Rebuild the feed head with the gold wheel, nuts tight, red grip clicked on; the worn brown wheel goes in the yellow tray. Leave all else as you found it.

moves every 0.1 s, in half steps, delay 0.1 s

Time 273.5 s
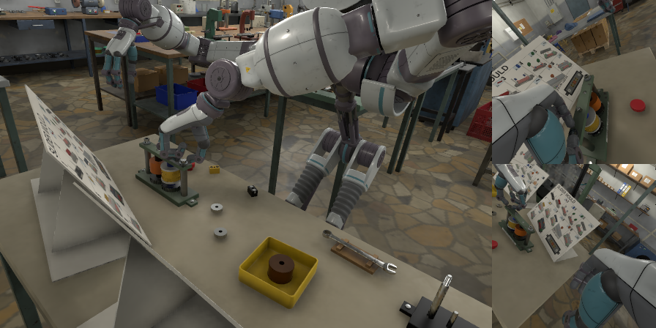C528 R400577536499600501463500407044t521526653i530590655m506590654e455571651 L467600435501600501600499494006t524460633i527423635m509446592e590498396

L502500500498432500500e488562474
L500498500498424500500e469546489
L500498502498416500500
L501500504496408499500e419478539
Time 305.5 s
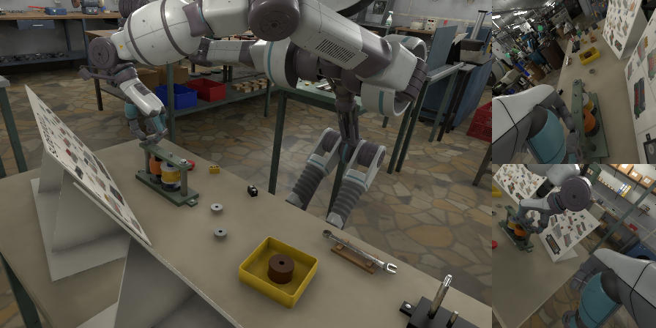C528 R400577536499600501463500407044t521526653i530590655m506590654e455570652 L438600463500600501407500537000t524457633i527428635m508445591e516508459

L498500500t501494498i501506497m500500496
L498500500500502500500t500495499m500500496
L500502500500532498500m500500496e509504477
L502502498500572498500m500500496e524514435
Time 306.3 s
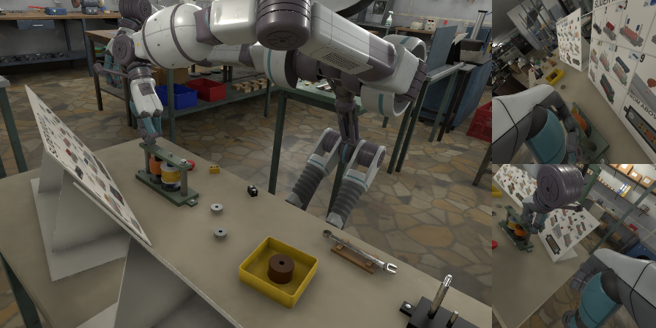C528 R400577536499600501463500407044t521526653i530590655m506590654e455570652 L438600462501600501458500591000t524456633i527428635m509445581e525517436

L499502496500612502500e564574385
L499502496500612502500
L499502496500612502500e583522407
L497502497502612502500
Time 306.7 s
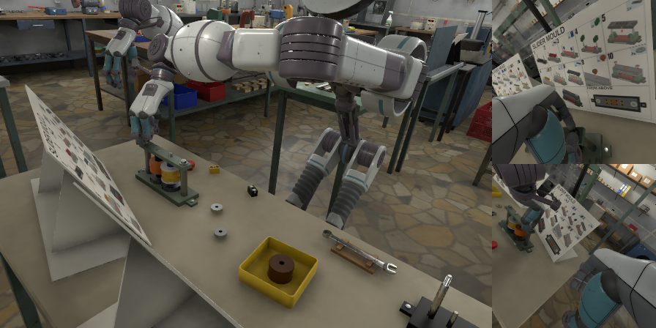C528 R400577535499600501463500407044t521526653i530590655m506590654e455570652 L438600461501600500528500596000t524456633i527428635m509444579e535526419

L497504497502610502500e587522421
L500504498502606502500
L500504498502596502500
L498504498502586502500e554532457
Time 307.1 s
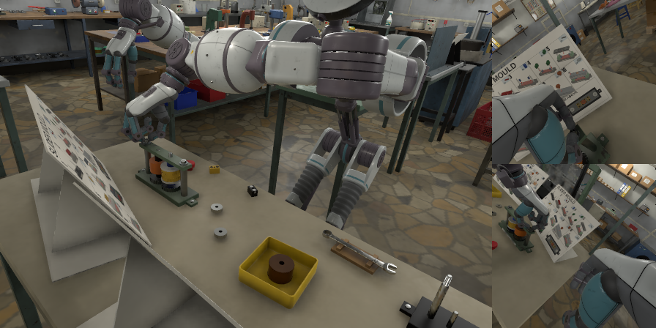C528 R400576535499600501463500407044t521526653i530590655m506590654e455570652 L438600461501600499589499546000t524456633i527428635m509444579e551530404

L498504498502576502500
L498504498504568501500
L498504498504564499500
L498504498502560500500
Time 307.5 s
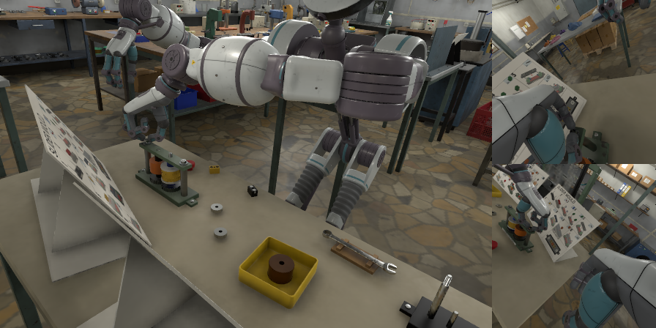C528 R400577536499600501463500407044t521526653i530590655m506590654e455570652 L437600461501600499600499491000t524456633i527428635m509444579e559536397

L498504498502560500500e499538496
L498504498502562500500
L498504500502566500500
L498504500502570500500
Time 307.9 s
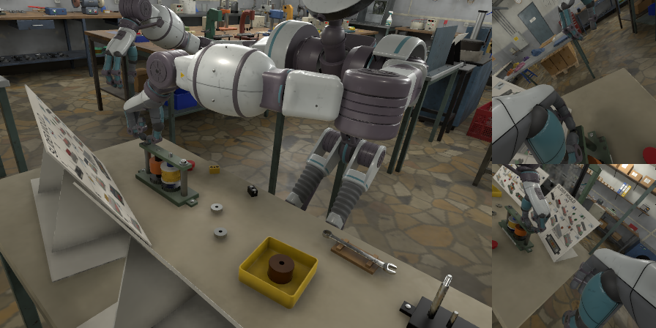C528 R400577536499600501463500407044t521526653i530590655m506590654e455570652 L437600461500600499582500443000t524456633i527428635m509444579e557547397

L498506500502578500500
L498506500500584498500e438536543
L498506500500592498500e423514557
L498506502500602498500e412504571
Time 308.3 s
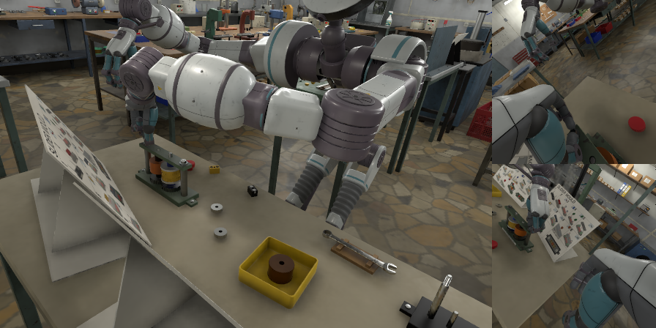C528 R400577536499600501463500407044t521526653i530590655m506590654e455570652 L436600462499600500537500407000t524456633i527428635m509444579e546555405

L498506502500610498500
L498506502499612496500e400490601
L501506504499612496500e409474603
L501504504497610497500e422456600
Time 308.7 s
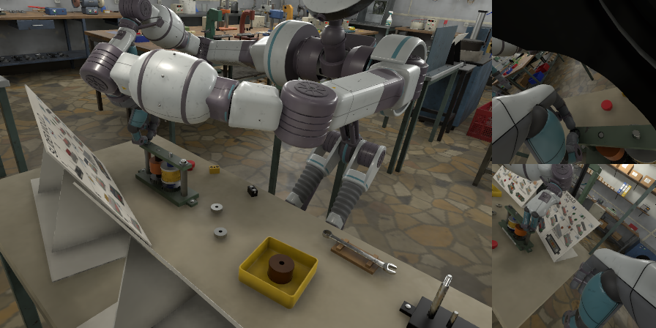C528 R400577536499600501463501407044t521526653i530590655m506590654e455570652 L436600462499600501469501405000t524456633i527428635m509444579e531555418

L500504502497584497500
L500504502497542497500
Le488490517
hold
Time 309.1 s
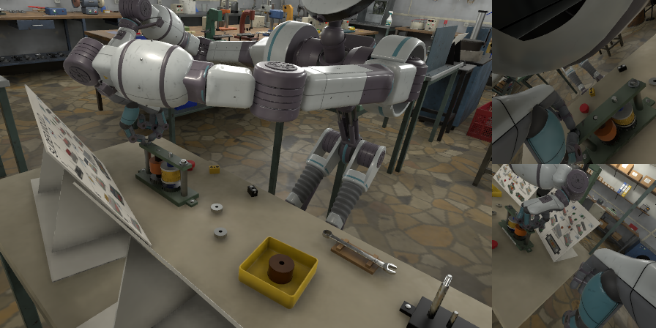C528 R400577536499600501463500407044t521526653i530590655m506590654e455570652 L437600463500600501422501438000t524456633i527428635m509444579e520549433

hold
hold
L500502500t501497499i500503499
L500502498500492500500t500499500i500501500e506484492
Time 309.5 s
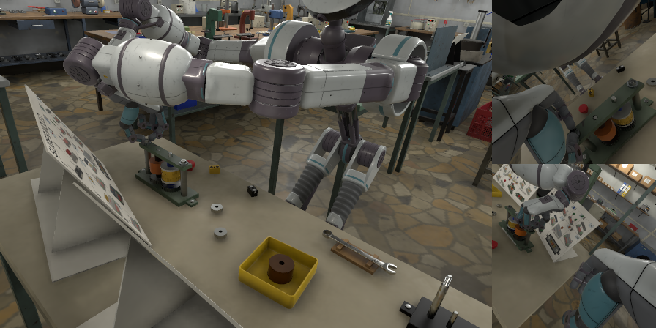C528 R400577536499600501463500407044t521526653i530590655m506590654e455570652 L437600463500600501422501438000t524456633i527428635m509444579e520548434

L498502498498454500500t500501500i500499500e528484463
L497502497498412500500i500499500e555496426
L499502494502394502500t500502500i500498500
L500502492504390501500t500502500
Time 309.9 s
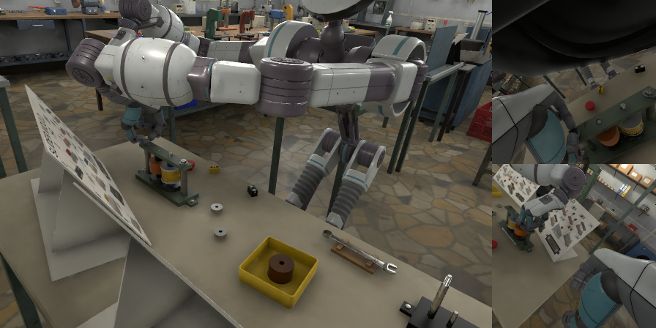C528 R400577536499600500463500407044t521526653i530590655m506590654e455570652 L436600463501600498454499411001t524457633i527427635m509444579e529547421

L501500494503390503500t500503500i500497500
L501498496503392503500e602484409
L503498497503400503500t500501500
L503498497503408503500m500501505e578448447
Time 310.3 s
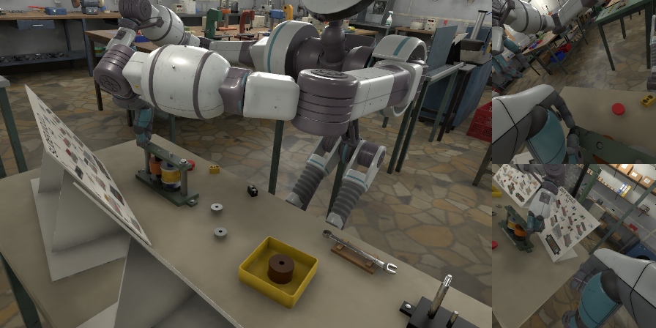C528 R400577535499600501463500407044t521526653i530590655m506590654e455571652 L436601461502600498531497405006t524460633i527424635m509444579e547544404

Re500498498 L502496500503414505500m500500507e568430464
L502496500503424505500i499500500m500500507
L504504499503432503500m500500507e534416496
L502498498501436504500m500501506
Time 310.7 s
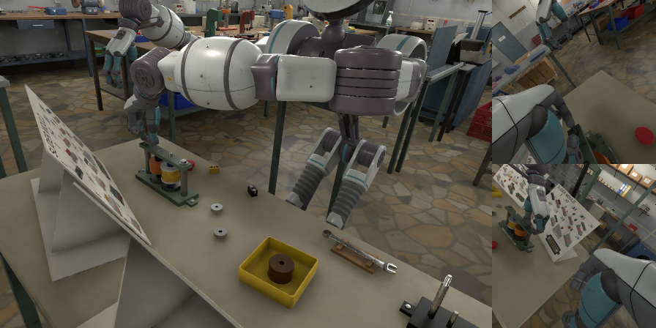C528 R400577536499600501463500407044t521526653i530590655m506590654e455571651 L437601461502600499575498434006t524460633i527424635m509445585e556532400

L504498499501440504500m500501505e511392528
L504498501500442502500
L504498499500442502500m500500502e497432531
L502500500498440502500e494484512
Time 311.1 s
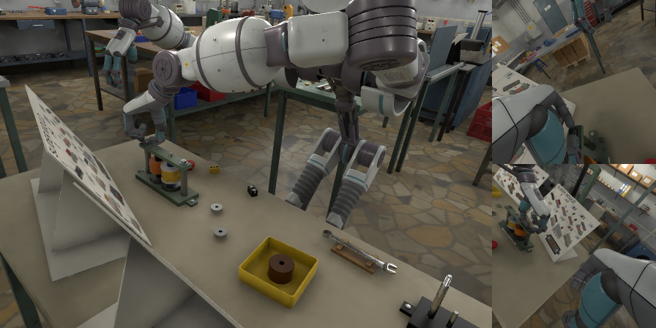C528 R400577536499600501463500407044t521526653i530590655m506590654e455570651 L437600461501600500598499478005t524460633i526424635m509446592e558508406

L502500500498438500500e487522499
L500498500498434500500e480542494
L500500500498428500500e471550498
L500500502498416500500
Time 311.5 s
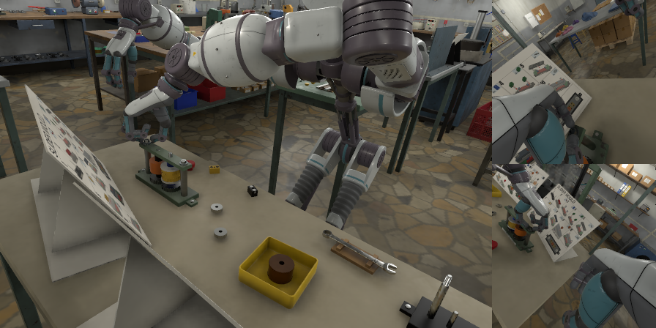C528 R400577535499600501463500407044t521526653i530590655m506590654e455570651 L438600461501600501597499525005t524460633i526424635m509446593e555516405

L503500503498404500500
L501498506496394501500e420482573
L501500506496388499500
L499498506495386497500e411532576
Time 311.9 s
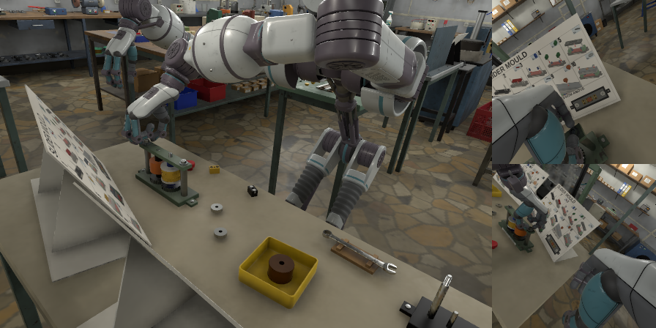C528 R400577536499600501463500407044t521526653i530590655m506590654e455570651 L438600461500600502565499576005t524460633i526424635m509446593e545515413

L499498504497386497500e417582558
L501500504497386497500
L501502504497386497500
L499500506497388497500e442508579
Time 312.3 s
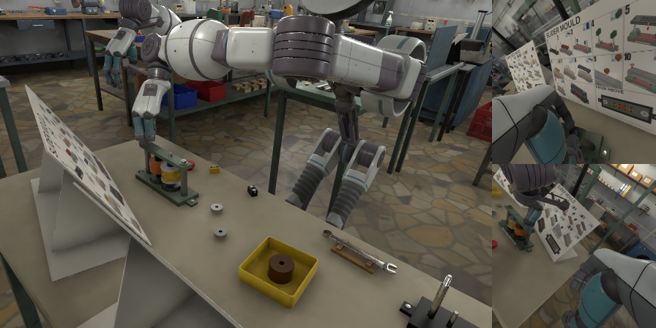C528 R400577536499600501463501407044t521526653i530590655m506590654e455571651 L438600462499600502487498599005t524460633i526424635m509446593e528527426

L499502506499396496500e453474580
L499494504497422497500e471468562
L498498502500452498500e482486537
L500498500502466498500e488470536
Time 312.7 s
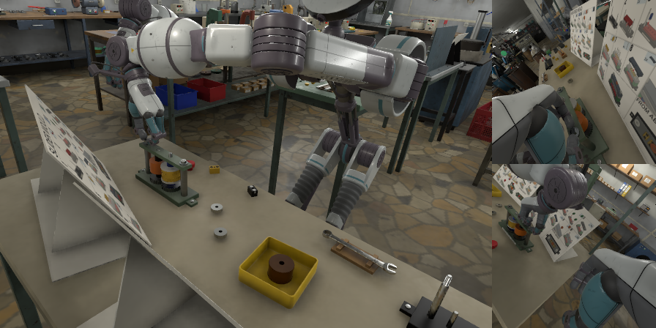C528 R400577536499600501463500407044t521526653i530590655m506590654e455570651 L438600463500600500422500563005t524460633i526424635m509446593e518525442

L502504500502470498500e489428562
L498498502500470498500e490410584
L498494502500468500500e488426585
L498496500500478500500e496458556
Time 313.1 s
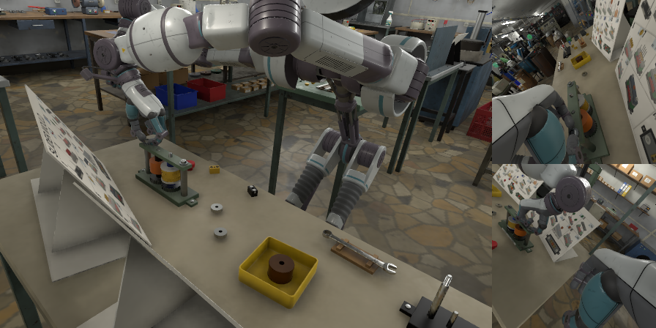C528 R400577535499600501463501407044t521526653i530590655m506590654e455570651 L438600463501600500411500546005t524460633i526424635m509446593e516514453

hold
hold
hold
L500500502500500500500t500499500i500501500
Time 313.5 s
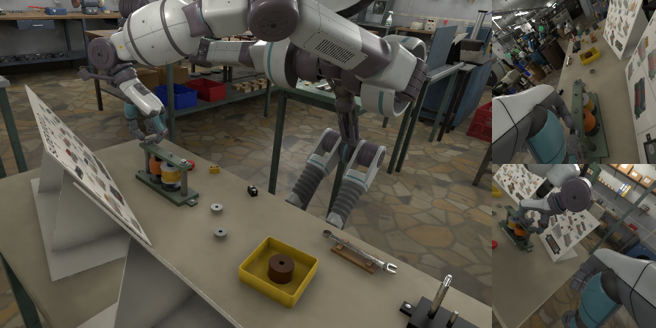C528 R400577535499600501463500407044t521526653i530590655m506590654e455571651 L438600463500600500407500537005t524460633i526424635m509446593e515509460

Lt500496500i500504500
Lt500495500i500505500
Li500505500
L500500498t500501500i500501500
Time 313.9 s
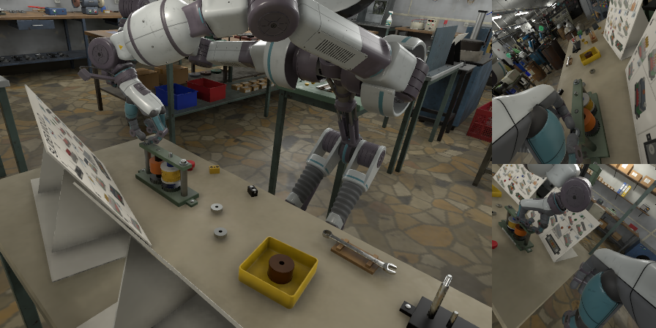C528 R400577536499600501463500407044t521526653i530590655m506590654e455571651 L438600463500600500407500537000t524457633i527427635m509446593e515509460

Lt500500499i500502499m500500499
Lt501497498i501504498m500500497
Lt501495498i501505497m500501496
Lt501497499i501504498m500500496
Lt501496499m500500496
